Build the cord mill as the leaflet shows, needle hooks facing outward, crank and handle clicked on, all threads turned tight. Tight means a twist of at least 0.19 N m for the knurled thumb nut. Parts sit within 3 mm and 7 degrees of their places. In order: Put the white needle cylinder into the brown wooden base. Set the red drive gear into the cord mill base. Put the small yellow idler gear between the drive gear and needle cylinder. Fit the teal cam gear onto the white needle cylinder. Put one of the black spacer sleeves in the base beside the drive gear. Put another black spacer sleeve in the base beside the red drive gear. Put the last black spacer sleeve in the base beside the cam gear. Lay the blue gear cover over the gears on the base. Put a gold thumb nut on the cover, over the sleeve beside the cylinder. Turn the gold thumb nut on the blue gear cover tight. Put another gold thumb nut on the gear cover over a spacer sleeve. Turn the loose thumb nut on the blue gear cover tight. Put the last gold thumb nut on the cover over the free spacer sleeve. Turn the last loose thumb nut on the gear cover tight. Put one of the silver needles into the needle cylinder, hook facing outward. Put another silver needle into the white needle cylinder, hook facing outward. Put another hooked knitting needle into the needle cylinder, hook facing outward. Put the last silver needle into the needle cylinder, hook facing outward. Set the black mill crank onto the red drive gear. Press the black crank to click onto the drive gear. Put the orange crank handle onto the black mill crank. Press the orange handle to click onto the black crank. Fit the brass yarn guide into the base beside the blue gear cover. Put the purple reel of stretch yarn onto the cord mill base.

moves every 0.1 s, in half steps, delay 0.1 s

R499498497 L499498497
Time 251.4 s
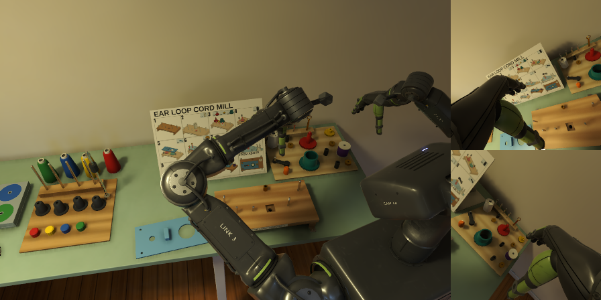C545 R613680460501600500461500592096t515488623i521606624m504606625r487607622l472604602e680674413 L527659420501600499539499408096t515512623i521394624m504394625r487393622l472396602e475630356

R499492497 L499492497
R499478497e499482502 L499478497e500482500
R497464496e500466500 L499464497e500466500
R499460497e501460498 L497462496e497460501
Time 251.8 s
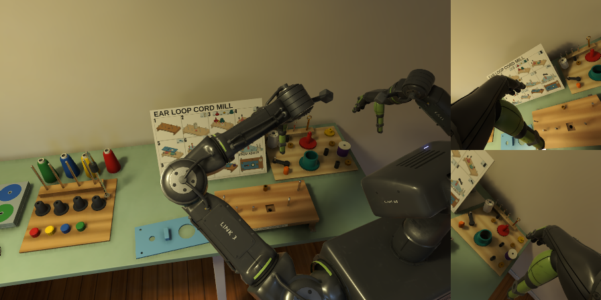C545 R613677460501600500461501592096t515488623i521606624m504606625r487607622l472604602e679673413 L527656420501600499538499408096t515512623i521394624m504394625r487393622l472396602e475629356

R499472497e501472498 L497474496e497474501
hold
hold
hold
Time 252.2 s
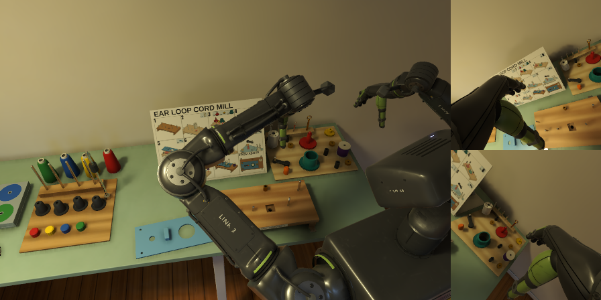C545 R613673460501600500461501592096t515488623i521606624m504606625r487607622l472604602e680666413 L527652420501600499538499408096t515512623i521394624m504394625r487393622l472396602e474623356

hold
hold
B502501502
B511505511
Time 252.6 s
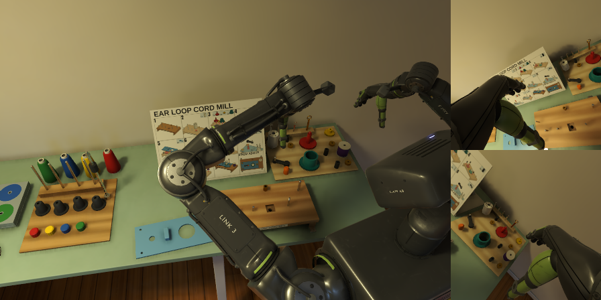C545 R613672460501600500461500592096t515488623i521606624m504606625r487607622l472604602e680667413 L527652420501600499539499408096t515512623i521394624m504394625r487393622l472396602e475623356

B523512525
B532518535
B532518535
B524513524
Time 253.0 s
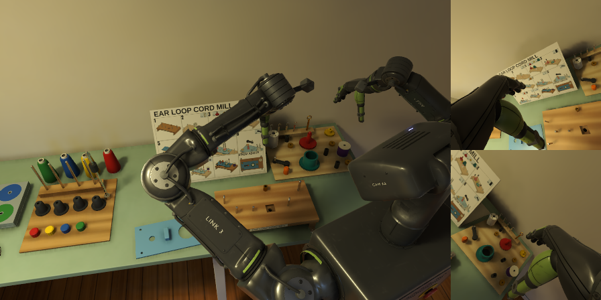C545 R593672469500600500454500589096t515488623i521606624m504606625r487607622l472604602e666667425 L510652423500600500546499411096t515512623i521394624m504394625r487393622l472396602e465623355

B510505510
hold
hold
hold
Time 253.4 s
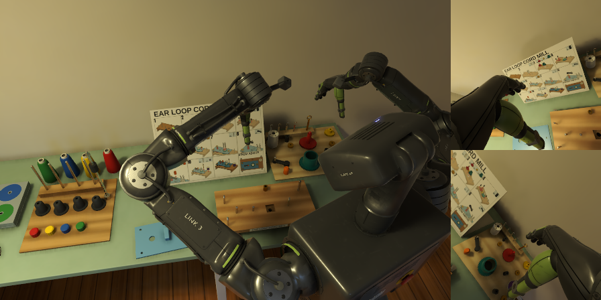C545 R585672472501600500452500588096t515488623i521606624m504606625r487607622l472604602e657666432 L503651423501600500548500412096t515512623i521394624m504394625r487393622l472396602e458622354

hold
hold
L492502501
hold
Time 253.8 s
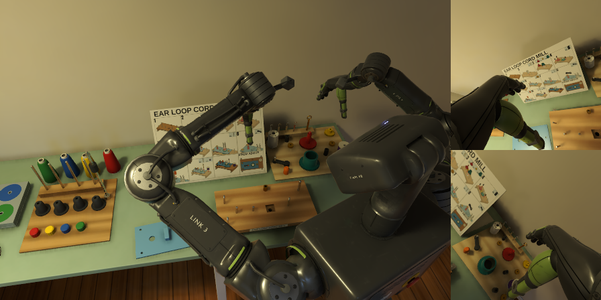C545 R584673473501600500452501588096t515488623i521606624m504606625r487607622l472604602e656667432 L503652424501600499548499412096t515512623i521394624m504394625r487393622l472396602e459623354

hold
hold
E496500
L496500499 E476499
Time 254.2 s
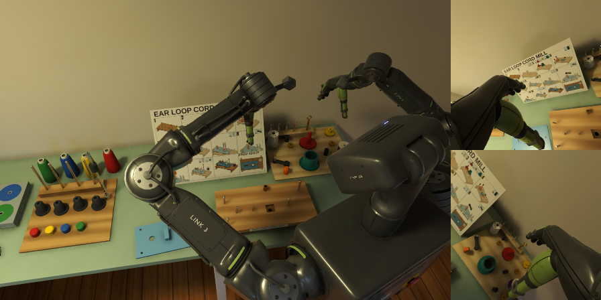C545 R585672472500600500452500588096t515488623i521606624m504606625r487607622l472604602e657667432 L504652423500600500548499412096t515512623i521394624m504394625r487393622l472396602e459623354

E446498
E418497
E407497
E417497
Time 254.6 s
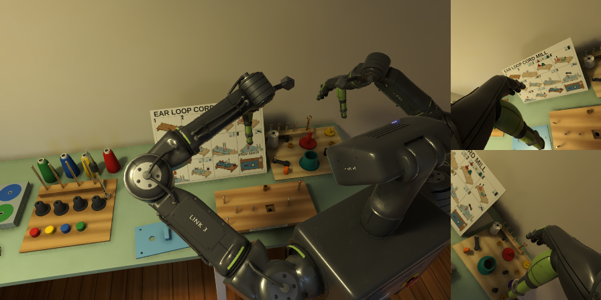C545 R585672472501600500452501588096t515488623i521606624m504606625r487607622l472604602e656667432 L504652424501600499548499412096t515512623i521394624m504394625r487393622l472396602e459623354

E445498
hold
hold
hold
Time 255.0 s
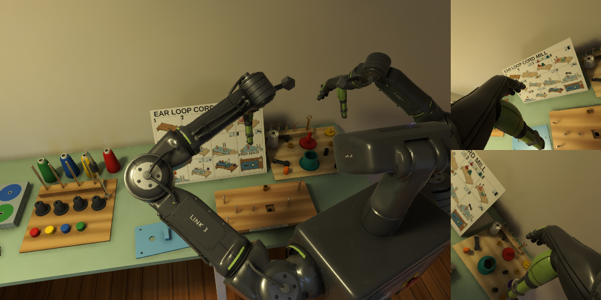C545 R585672472501600500452500588096t515488623i521606624m504606625r487607622l472604602e657667432 L504652424501600499548499412096t515512623i521394624m504394625r487393622l472396602e459623354

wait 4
Rr500499500
Ri501500500m501500500r500480501l501492504
Ri502500500m502500500r501448487l503463506
Rr502437457l507439486
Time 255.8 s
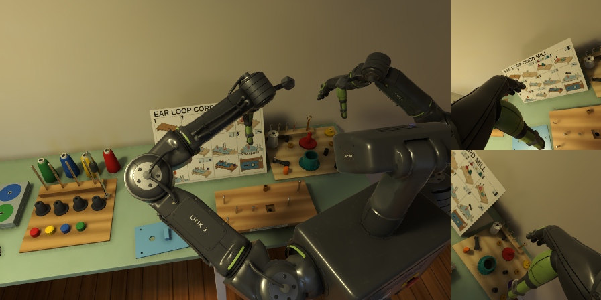C545 R585672472501600500452500588096t515488623i521606624m504606625r487602622l472603603e657667432 L504652424501600499548499412096t515512623i521394624m504394625r487393622l472396602e459623354

Ri502500500r502457447l506445457
Rr502485460l505472453
Rr501498486l501496471
Rr500500498l500501491
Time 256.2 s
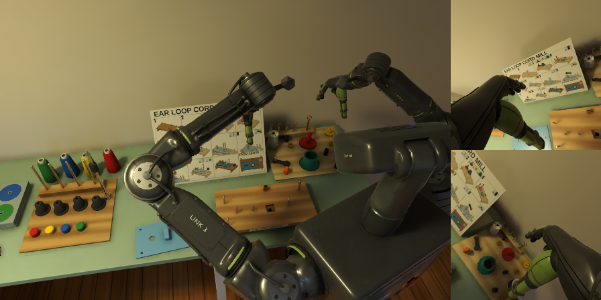C545 R585672472501600500452500588096t515488623i524605624m506606625r490540572l479538570e657667432 L504652424501600499548499412096t515512623i521394624m504394625r487393622l472396602e459623354

Rr500500498l500501497
R497498495r500500498
R493500493497498504500r500500498l500500499
R485502490495496507500r500500498
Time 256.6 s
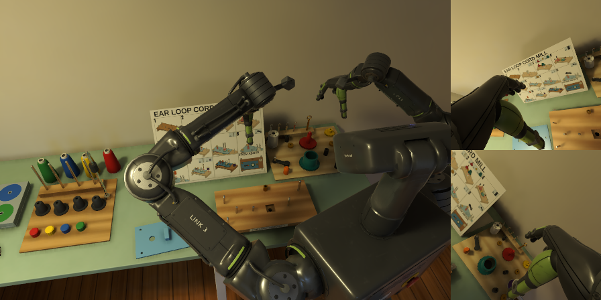C545 R585672472500600500452501587096t515488623i524605624m506606625r490540568l479539560e656667432 L504652424501600499548499412096t515512623i521394624m504394625r487393622l472396602e459623354

R480506485491496509500e500498500
R473508480486494512500e504494499
R467506475483494518500e506496497
R462506468481494522500e505498497
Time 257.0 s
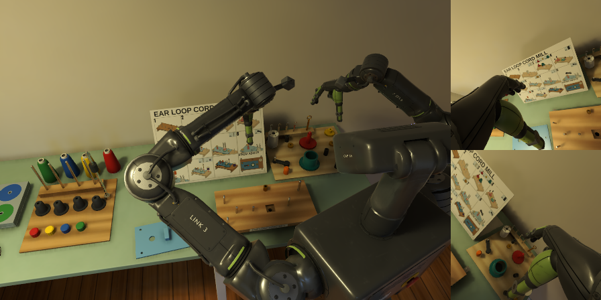C545 R579674469492599491448504585096t515488623i524605624m506606625r490540566l479539560e657666432 L504652424501600499548499412096t515512623i521394624m504394625r487393622l472396602e459623354

R459506464476494525500e507498495
R455504459470494528500e511498493
R452502455463496531500e511498493
R450494451459500535500e507498495
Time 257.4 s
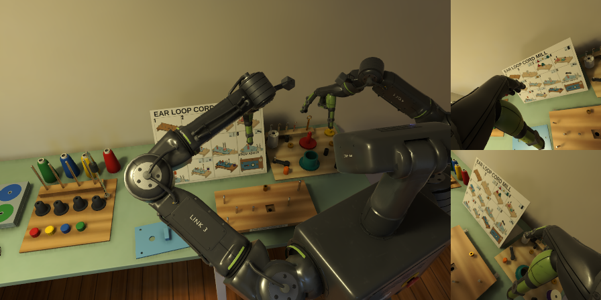C545 R570676460475592471443510582096t515488623i524605624m506606625r490540566l479539560e658666431 L504652424501600499548499412096t515512623i521394624m504394625r487393622l472396602e459623354

R450484451454504538500e509498493
R452476453448506539500e509498493
R455466459442510540500e516496490
R458458470435516543500e511496491
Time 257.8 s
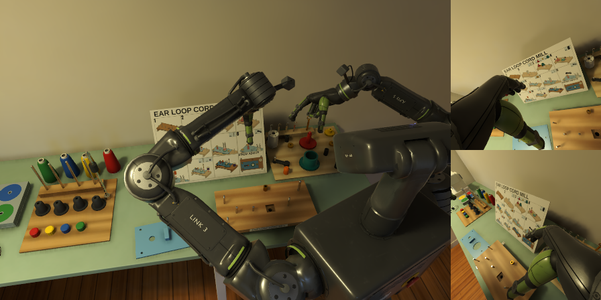C545 R558671449451565443441523577096t515488623i524605624m506606625r490540566l479539560e661665430 L504652424501600499548499412096t515512623i521394624m504394625r487393622l472396602e459623354

R464450485431520543500e511498491
R471446502425526542500e514496490
R479444523420532541500e516496488
R490446545416536541500e518496486
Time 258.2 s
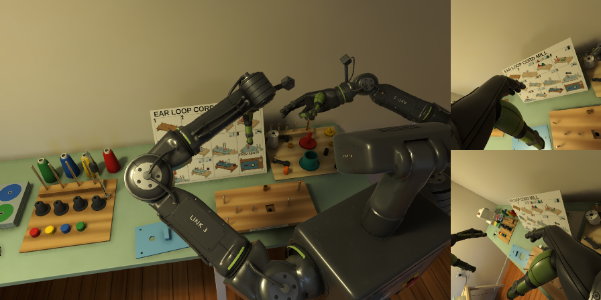C545 R550659447427511433443545569096t515488623i524605624m506606625r490540566l479539560e663664428 L504652424501600499548499412096t515512623i521394624m504394625r487393622l472396602e459623354

R501438551408538540500e516492486
R514426544400536538500e523486481
R524428542393532540500e527482478
R536444547388530539500e528482476
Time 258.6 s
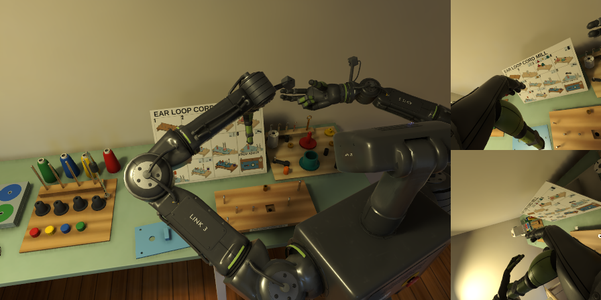C545 R551643460418451470442570542096t515488623i524605624m506606625r490540566l479539560e668662424 L504652424501600499548499412096t515512623i521394624m504394625r487393622l472396602e459623354

R546460561383530540500e526484475
R557476571379534544500
R569496572376536547500
R574520563378536550500
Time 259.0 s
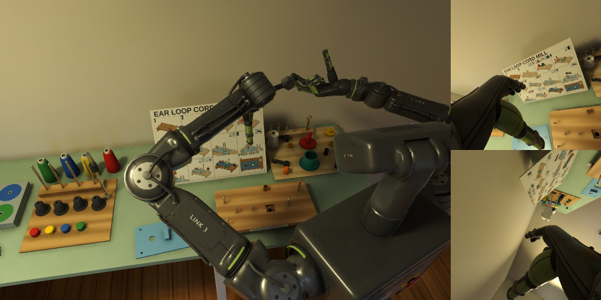C545 R563635477440434545425566495096t515488623i524605624m506606625r490540566l479539560e673659419 L504652424501600499548499412096t515512623i521394624m504394625r487393622l472396602e459623354

R576542549380536550500
R574562531384538550500
R573576510386540551500
R570584494392540550500
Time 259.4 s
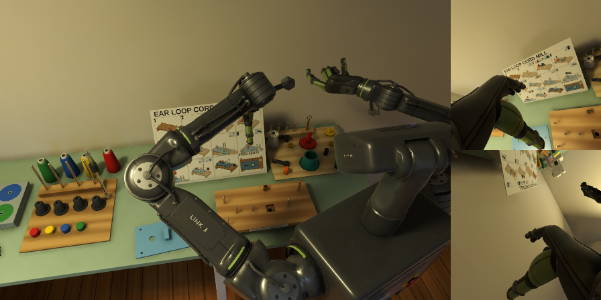C545 R581648489478486597404519481096t515488623i524605624m506606625r490540566l479539560e679657412 L504652424501600499548499412096t515512623i521394624m504394625r487393622l472396602e459623354

R565580481403542547500
R563572470411546542500e516502472 Le500498500
R556566459418546539500
R556568447416550541500
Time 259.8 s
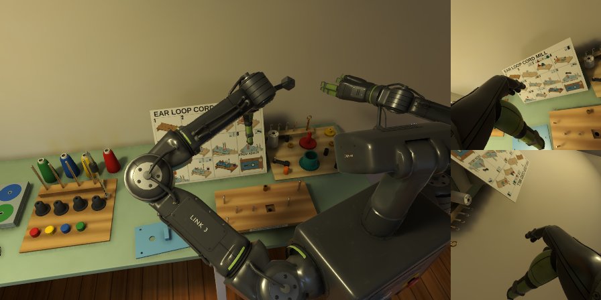C545 R595667485501548588402483511096t515488623i524605624m506606625r490540566l479539560e683655405 L504652424501600499548499412096t515512623i521394624m504394625r487393622l472396602e459623354

R545562442424546536500
R534550442435542529500
R530542442442538524500e511508481
R524536443449536521500e508512483 Le502504502
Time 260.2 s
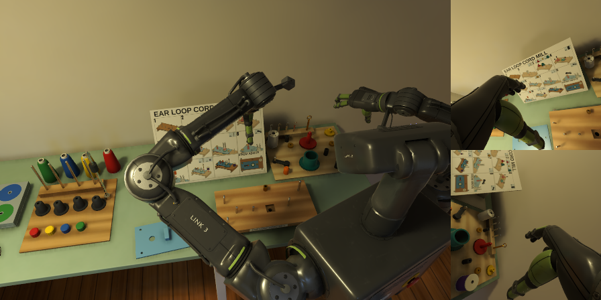C545 R605682471507588547420477555096t515488623i524605624m506606625r490540566l479539560e686655399 L504652424501600499548499412096t515512623i521394624m504394625r487393622l472396602e459623354

R520528444455532516500e506508483
R515522450460528513500e506502485
R514520456466524509500e502506486
R509514463473520508500
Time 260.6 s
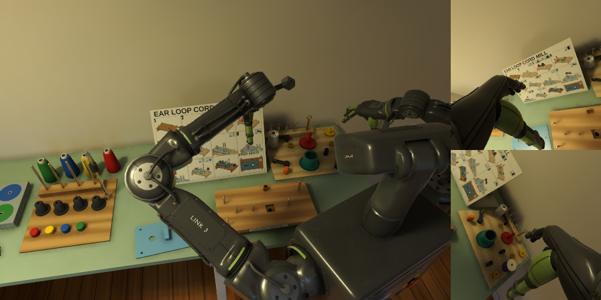C545 R610689459503599515437491577096t515488623i524605624m506606625r490540566l479539560e688657395 L504652424501600499548499412096t515512623i521394624m504394625r487393622l472396602e459623354

R506510471479516505500
R505506478486510502500
R502502486492506501500
hold
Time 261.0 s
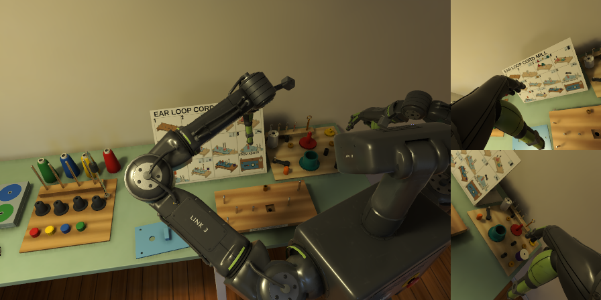C545 R611691453500600501446500584096t515488623i524605624m506606625r490540566l479539560e688658394 L504652424501600499548499412096t515512623i521394624m504394625r487393622l472396602e459623354

hold
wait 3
R499494496
hold
hold
